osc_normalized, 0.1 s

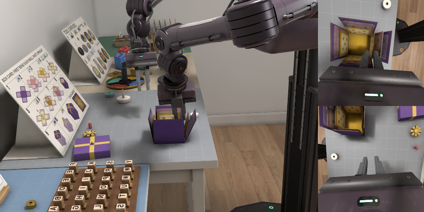R 469 -155 127, 5 35 -94, 99 -14 0, 19. L 396 44 84, -16 -31 -94, -96 28 6, 12. Base. Camera 695 1123 568, -20 -91 -37, -97 24 -6

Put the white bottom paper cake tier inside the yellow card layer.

[0.026, -0.135, -0.022, -0.057, 0.016, 0.000, 0.45, 0.002, 0.013, 0.045, 0.000, 0.000, 0.000, 0.78, 0.000, 0.000, 0.000]
